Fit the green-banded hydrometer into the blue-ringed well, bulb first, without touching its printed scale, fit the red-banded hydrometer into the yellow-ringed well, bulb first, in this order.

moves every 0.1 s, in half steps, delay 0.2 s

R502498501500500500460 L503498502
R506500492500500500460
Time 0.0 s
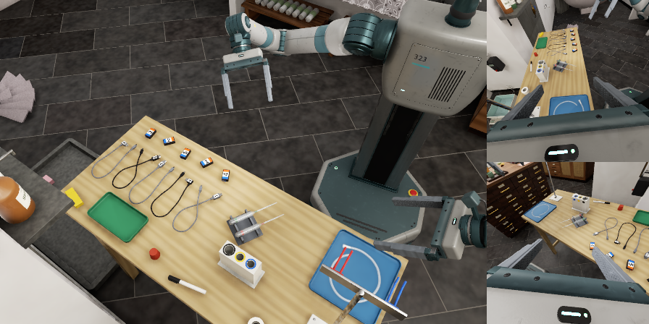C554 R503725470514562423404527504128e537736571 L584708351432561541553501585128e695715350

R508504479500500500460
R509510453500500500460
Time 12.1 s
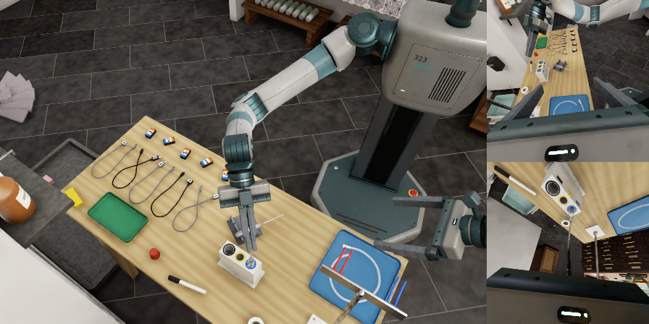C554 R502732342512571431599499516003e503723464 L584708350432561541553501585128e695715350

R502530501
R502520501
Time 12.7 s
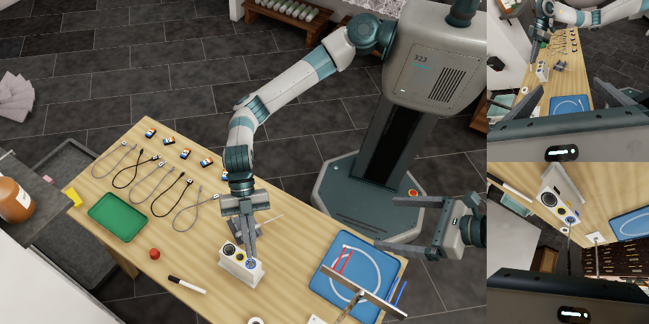C554 R501740342512571431599499516003e504727466 L584708351432561541553501585128e695715350

hold
R502502501500500500521
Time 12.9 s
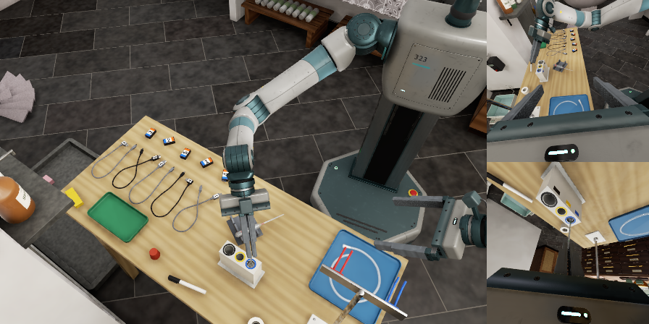C554 R502740342512571430599500516003e504727466 L584708351432561541553501585128e695715350

R502500501
R502498501
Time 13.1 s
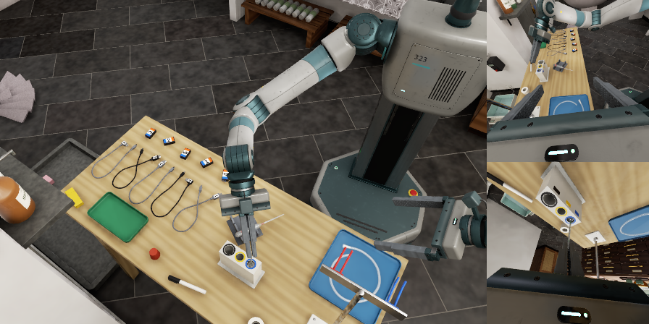C554 R502740342512571430599500516005e504727466 L584708351432561541553501585128e695715350

R503492502500500500506
R505480511
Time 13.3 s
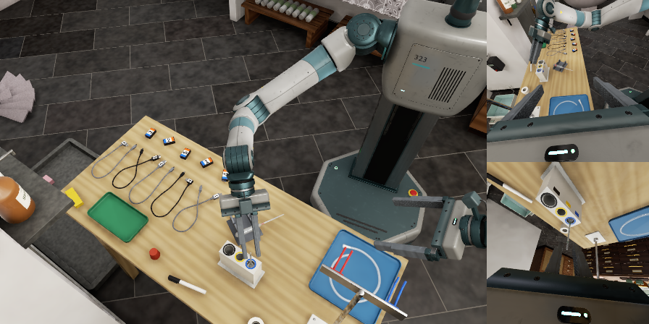C554 R501741342512571430599499516024e504727466 L584708350432561541553501585128e695715350

R507472522499498504500
R514470539497492518500
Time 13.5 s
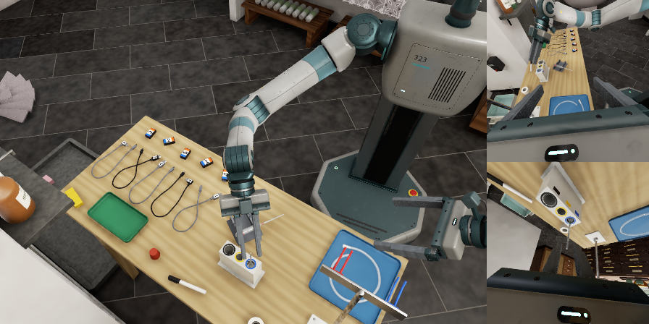C554 R502740342512571431599499516030e504727466 L584708350432561541553501585128e695715350

R522476552496486534500
R528490561496478554500
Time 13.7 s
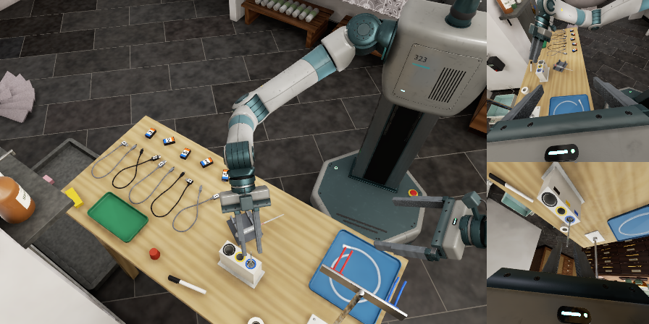C554 R502737345510571430598503517030e502726469 L584708350432561541553501585128e695715350

R532504562498472565500
R534516559502468573500
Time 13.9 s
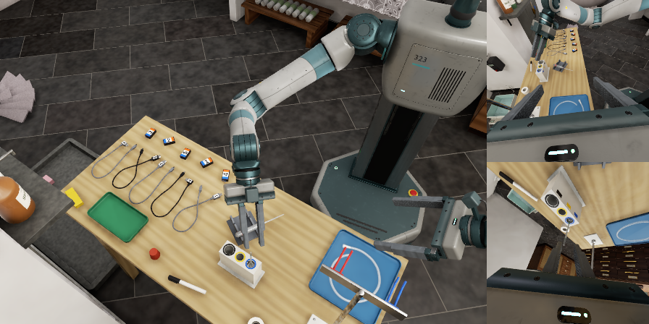C554 R504736351504571430596517523030e500726474 L584708351432561541553501585128e695715350

R534524556508466575500
R531526554513466575500
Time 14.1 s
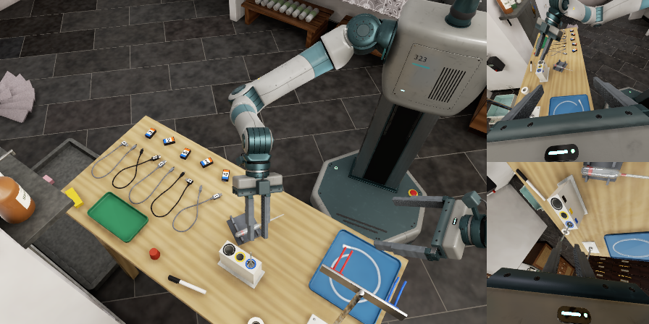C554 R507737356495571430587538531030e499725479 L584708351432561541553501585128e695715350

R532528552517468573500
R532532552524468571500
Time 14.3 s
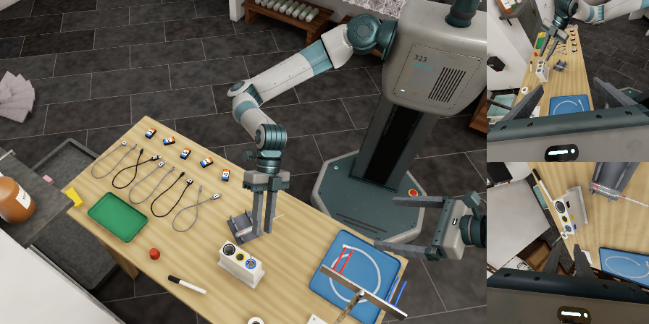C554 R509739359487571431576551539030e498725481 L584708351432561541553501585128e695715350

R532532552528468568500
R530534551533468568500
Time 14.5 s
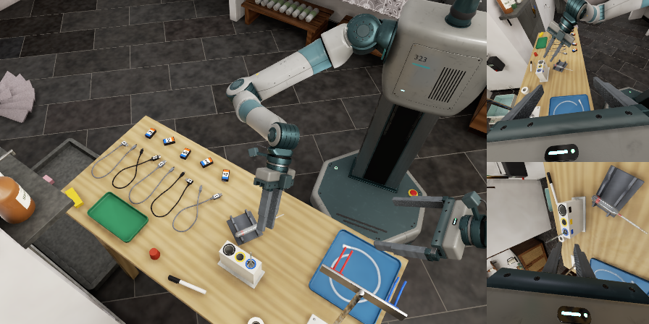C554 R513743365476571434554567551030e498724483 L584708351432561541553501585128e695715350

R530536551537468565500e501490471
R532540552543468564500e503490461
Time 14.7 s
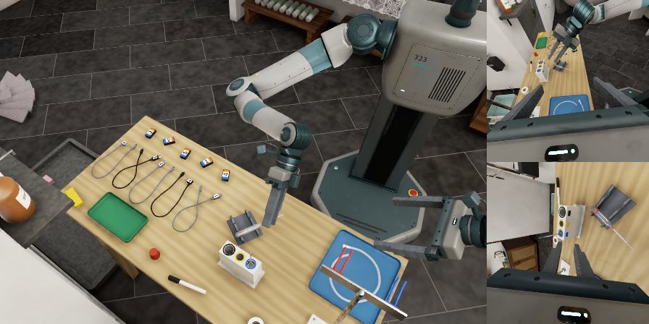C554 R514745368469571437539570560030e497724483 L584708351432561541553501585128e695715350

R532542552545468561500
R533544553550468557500
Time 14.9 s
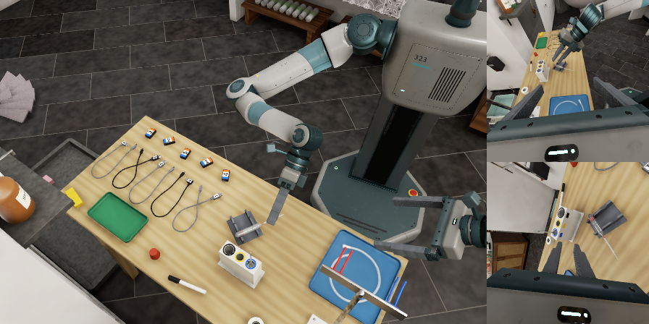C554 R518749374459571443513567573030e497722479 L584708351432561541553501585128e695715350

R535546554553468553500e507474439
R537550555559468549500e502452428
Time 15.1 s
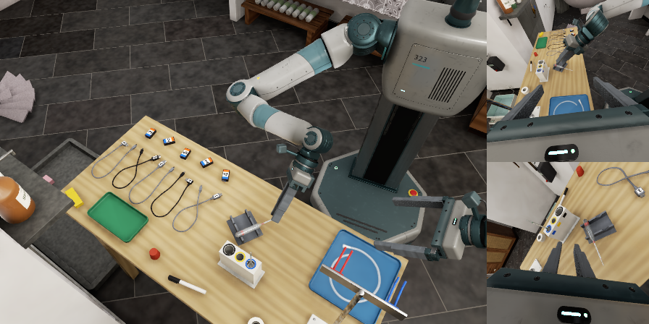C554 R520753378451571449494556583030e498722476 L584708350432561541553501585128e695715350

R537552555559470544500e501438420
R532556555557474538500e508444420
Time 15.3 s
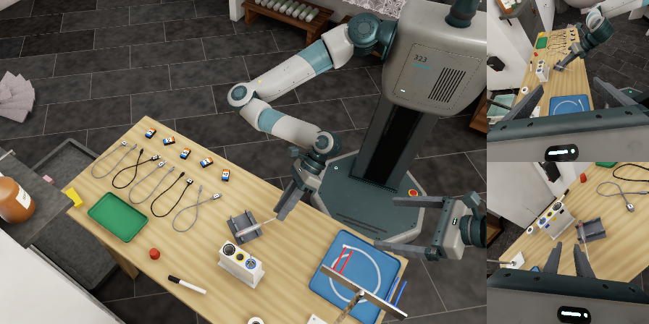C554 R524758383445571456478539589030e498719470 L584708350432561541553501585128e695715350

R530554551548478529500e515456427
R523548541536486518500e513464443
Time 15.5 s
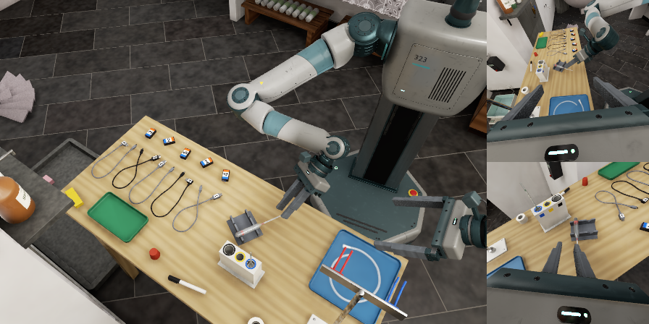C554 R527763388440571463466519592030e499714463 L584708350432561541553501585128e695715350

R518538530522492511500e510472458
R510522517512496504500e507484476
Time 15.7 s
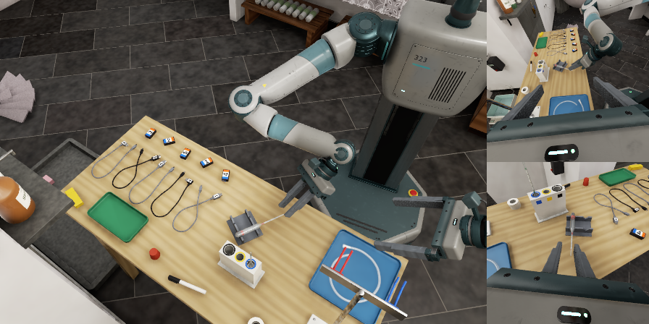C554 R529768392436570468460505591030e500710457 L584708350432561541553501585128e695715350

R506510509e503492490
hold
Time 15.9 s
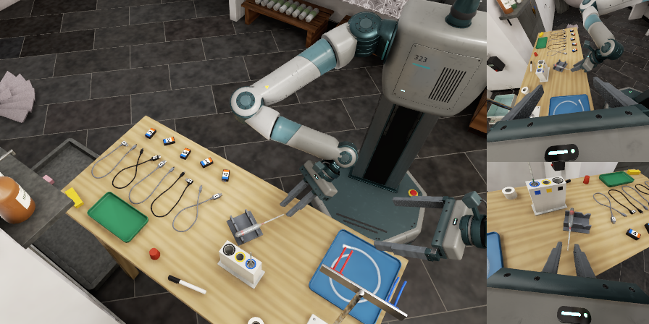C554 R530770393435570470458500591030e501709455 L584708350432561541553501585128e695715350

hold
hold
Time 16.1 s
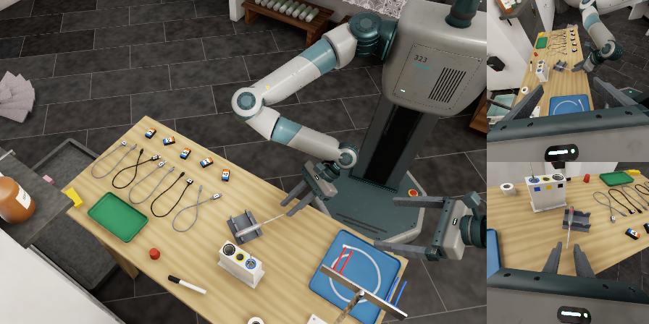C554 R530771394436571471458500591030e501708454 L584708350432561541553501585128e695715350

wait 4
R497508500e501498498
R494516498499500502497e497492498
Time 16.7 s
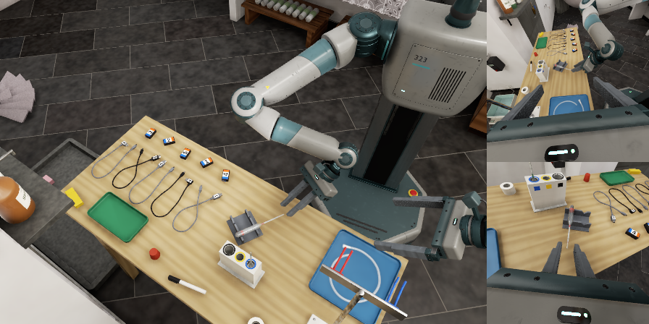C554 R530771394436571471458500591030e501708454 L584708350432561541553501585128e695715350

R491526496e497486493
R489530495497500500493e500482490
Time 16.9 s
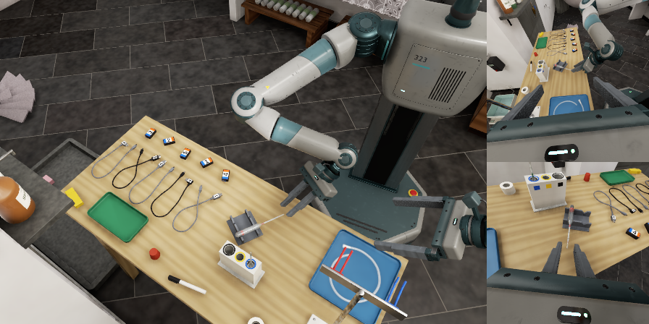C554 R530772393436571471458500591027e501708454 L584708350432561541553501585128e695715350

R491528496e500482490
R494524498e500484490
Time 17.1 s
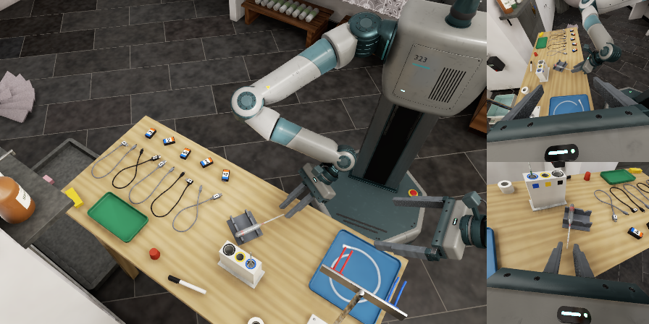C554 R528775393435570470458500591020e501706453 L584708350432561541553501585128e695715350

R496516499e501482488
R497512500e503486490
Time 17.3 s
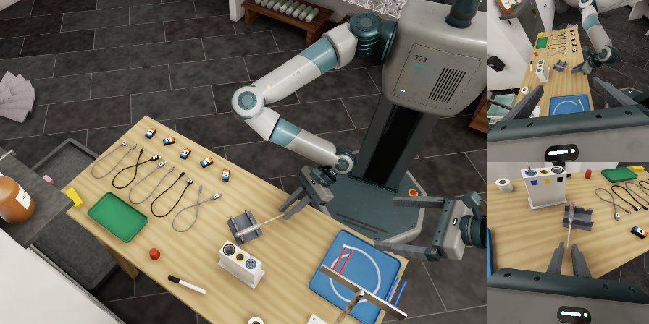C554 R528777392435570470458501591020e501705453 L584708350432561541553501585128e695715350

hold
R500502500501500498497
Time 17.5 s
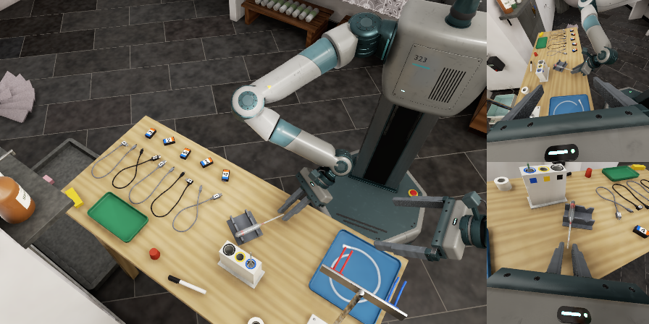C554 R527779392435570470458501591020e501703452 L584708350432561541553501585128e695715350

R502498501501500498497
R502498501500500500483
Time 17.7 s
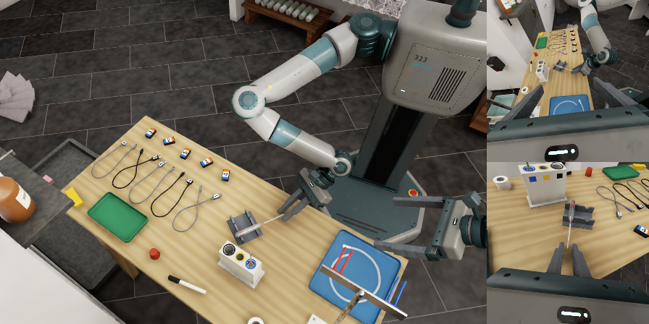C554 R527779392436570470458501591017e501703451 L584708350432561541553501585128e695715350

hold
hold
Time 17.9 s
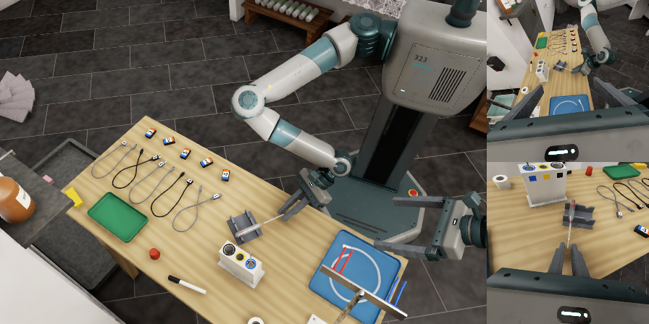C554 R527779392436571470458500591005e501703451 L584708350432561541553501585128e695715350

hold
hold
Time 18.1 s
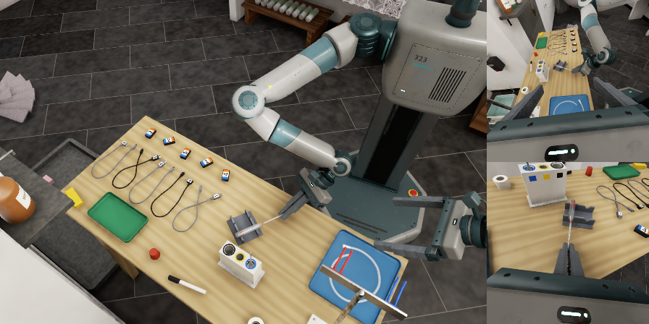C554 R527779392436571470458501591003e501703451 L584708350432561541553501585128e695715350

R502496501e502494494
R502494501e500482490
R502486501e498474489
R500476503e501472488
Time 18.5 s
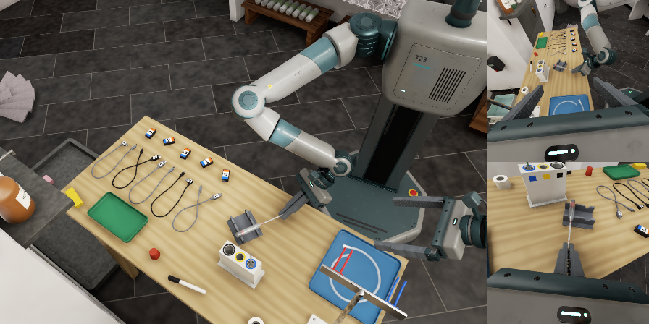C554 R527779392436571470458501591003e501702451 L584708350432561541553501585128e695715350

R502466501e496466492
R500460503e495468497
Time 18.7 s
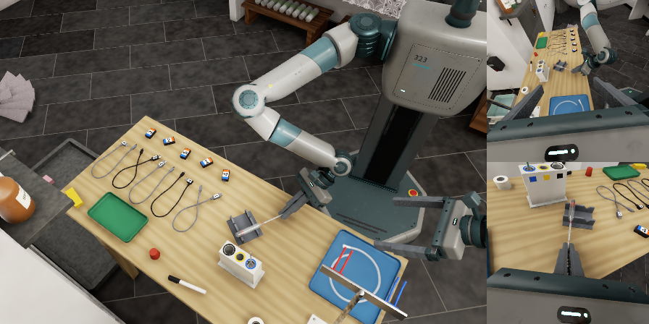C554 R527778392436571470458501591003e501699450 L584708350432561541553501585128e695715350

R500460500e496476499
R500468503
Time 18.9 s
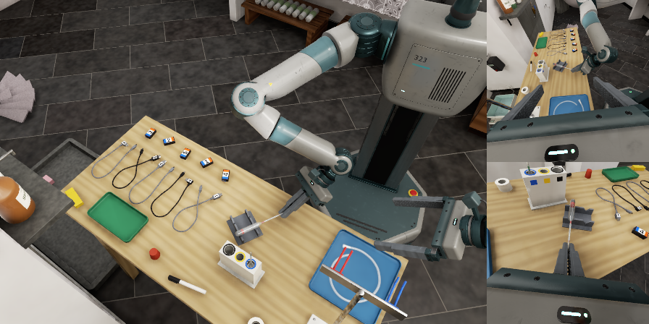C554 R527775392436571470458501591003e500696450 L584708350432561541553501585128e695715350

R502478501
hold
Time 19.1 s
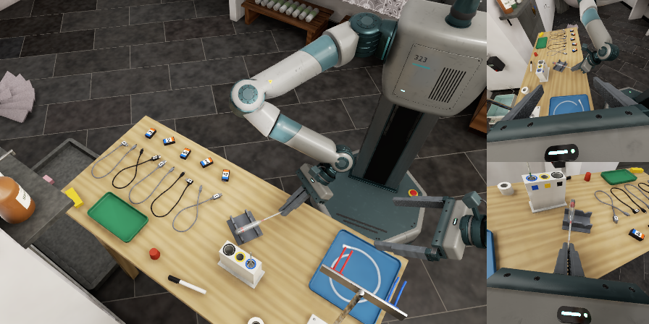C554 R527772392436571470458501591003e500695450 L584708350432561541553501585128e695715350

hold
hold
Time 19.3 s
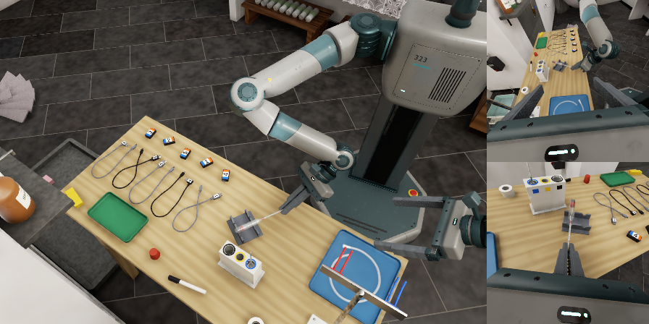C554 R527770392436571470458501591003e500694450 L584708350432561541553501585128e695715350

R497492498494504498500
R492482494486508492500
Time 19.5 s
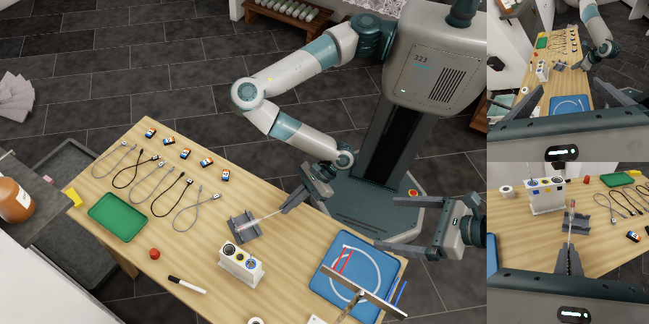C554 R527770392436571470458501591003e500694450 L584708350432561541553501585128e695715350

R482468487473512486500
R475452480463518479500
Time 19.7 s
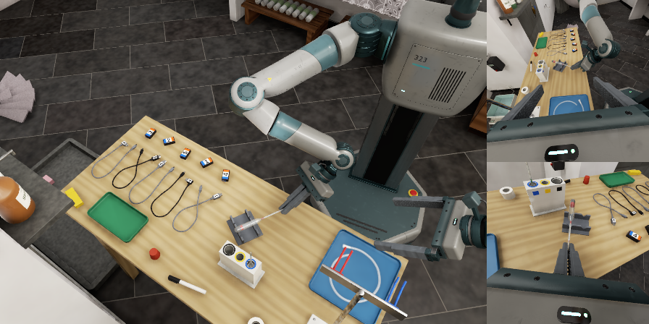C554 R526769392436571469460504592003e499694451 L584708350432561541553501585128e695715350

R466436471454524472500
R464422465447528465500e463474584
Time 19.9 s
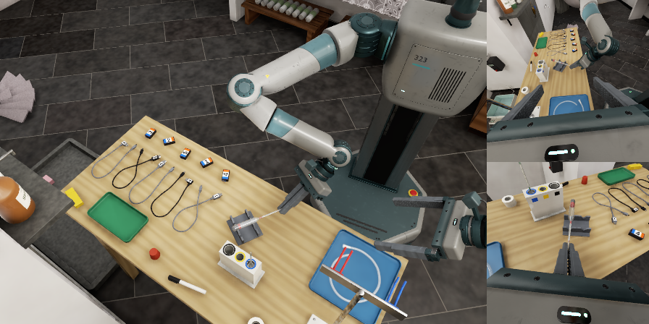C554 R524766390439571465465516592003e496693456 L584708350432561541553501585128e695715350

R460412459444530458500e465472591
R461406455445530454500e469468588
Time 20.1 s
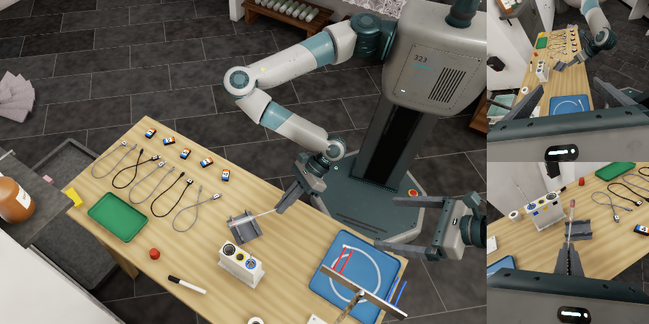C554 R521760387443571459476533591003e493691463 L584708350432561541553501585128e695715350

R462404453450532450500
R462402453451532448500
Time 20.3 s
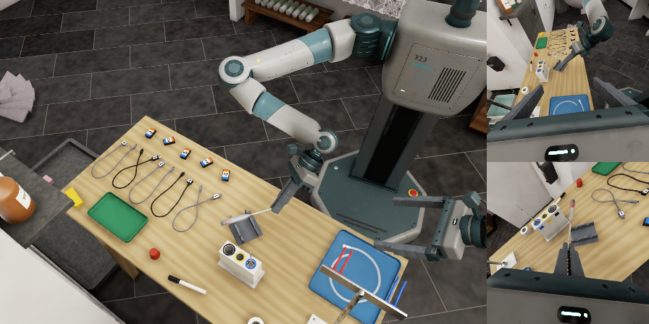C554 R517752383449571452490551586003e490688472 L584708350432561541553501585128e695715350

R463402452456532444500
R464404450457530443500
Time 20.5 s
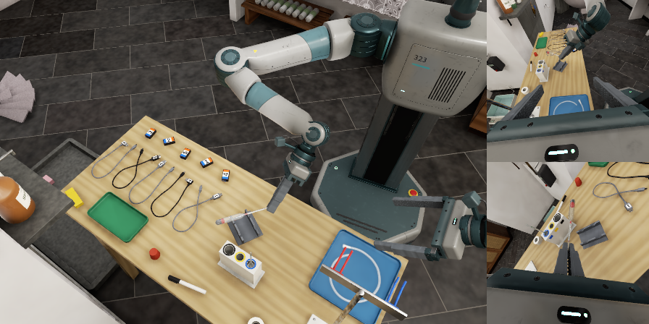C554 R514743379455571447508563577003e488686478 L584708351432561541553501585128e695715350

R465408449461530441500e493476541
R465414449465532439500
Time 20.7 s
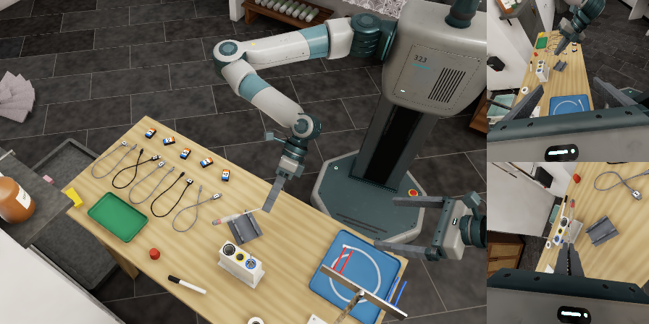C554 R510735374462572441527569567003e487684484 L584708350432561541553501585128e695715350

R467418447470532435500
R467424447474532433500
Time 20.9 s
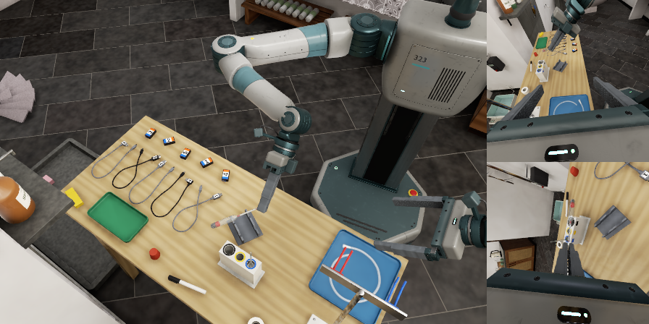C554 R507728370470571437546569556003e487682487 L584708351432561541553501585128e695715350

R468436448479530436500e503516490
R471448450484528440500e507550473
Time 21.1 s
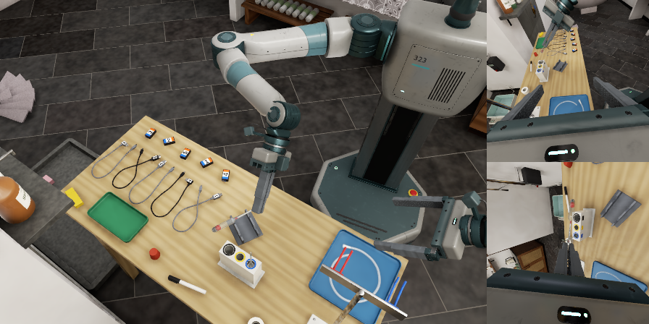C554 R505723366476571434560564548003e487682488 L584708351432561541553501585128e695715350

R475460453489526443500e513582458
R475472453492526445500e522602442
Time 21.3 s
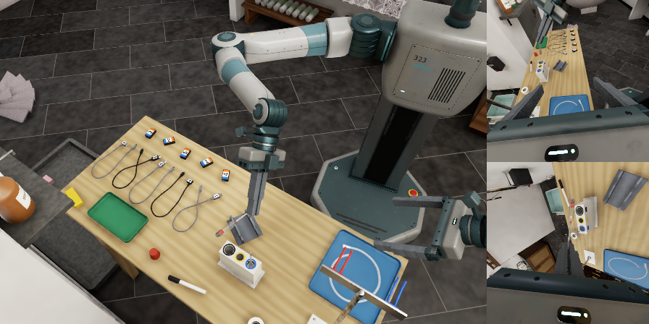C554 R502717361484571432576553538003e487682488 L584708351432561541553501585128e695715350

R474480454494526447500e534618424
R477488457495526448500e545618412
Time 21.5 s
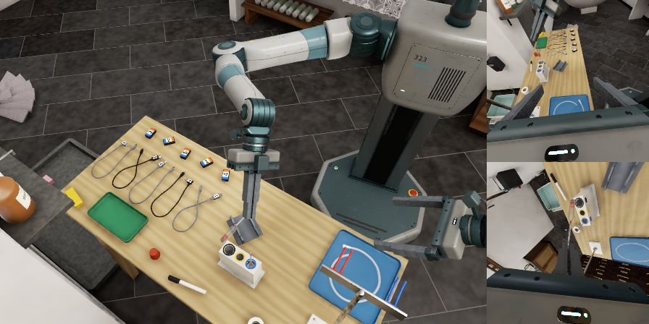C554 R499713356493572430589536528003e488692482 L584708351432561541553501585128e695715350

R478496462499524450500e555610404
R482502470501520461500e551582414
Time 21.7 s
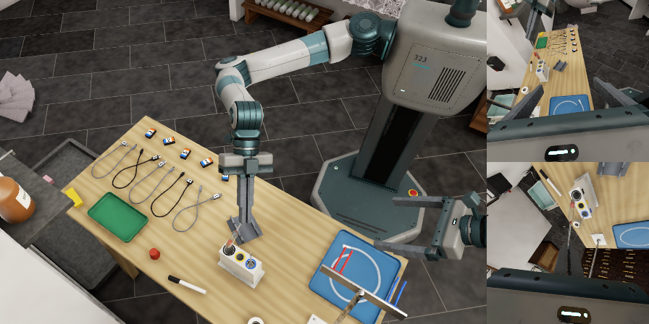C554 R497712353499571430594524523003e490697479 L584708350432561541553501585128e695715350

R488506479502514472500e542556434
Re524528459
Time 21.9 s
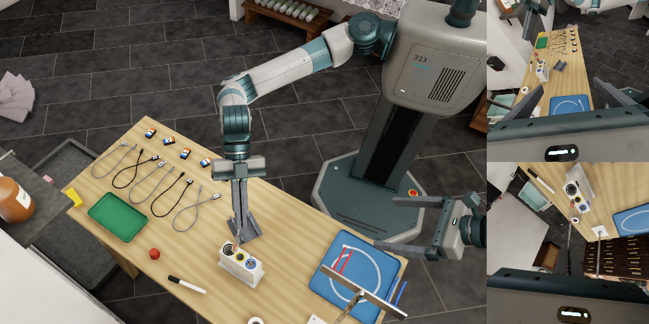C554 R494713349506571430599506515003e496711468 L584708350432561541553501585128e695715350

R501498496501504496500
hold
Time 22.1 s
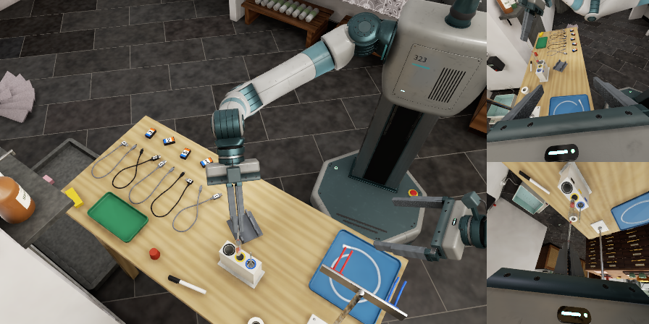C554 R493713348508571430599501512003e498713465 L584708350432561541553501585128e695715350

hold
L502498501
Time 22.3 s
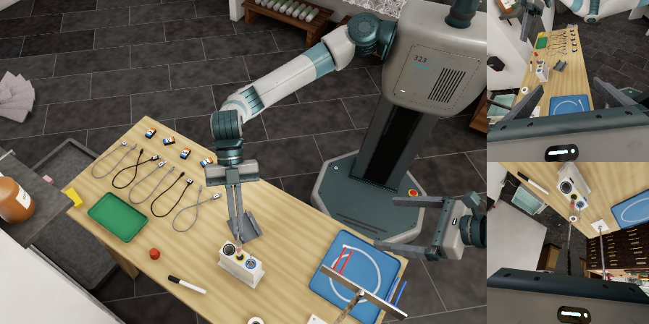C554 R493713347508571430599500511003e499715463 L584708351432561541553501585128e695715350

hold
hold
R503496502
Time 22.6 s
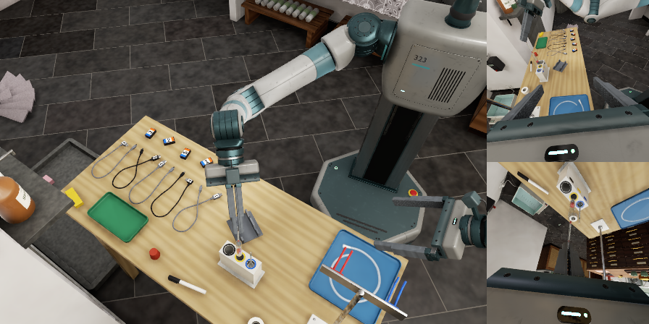C554 R493713347508571430599500511003e499715463 L584708350432561541553501585128e695715350

hold
R503496502
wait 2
R504506501
R506518502
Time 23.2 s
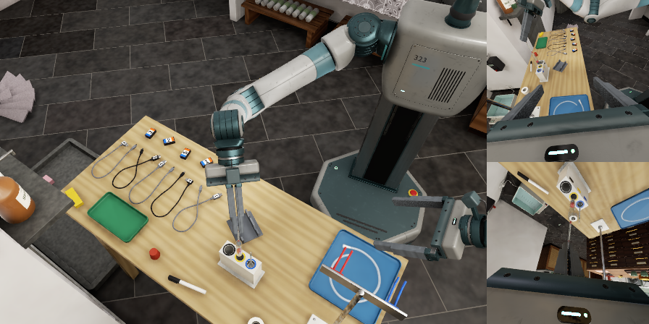C554 R493713347508571430599500511003e499715463 L584708351432561541553501585128e695715350

R505530503
R503536502
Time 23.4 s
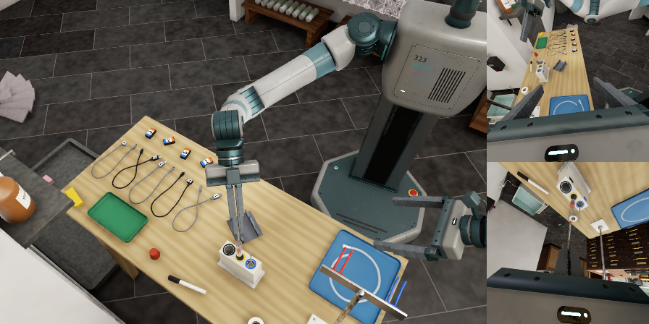C554 R493714347508571430599500511003e499715463 L584708351432561541553501585128e695715350

R502542501
R503550502
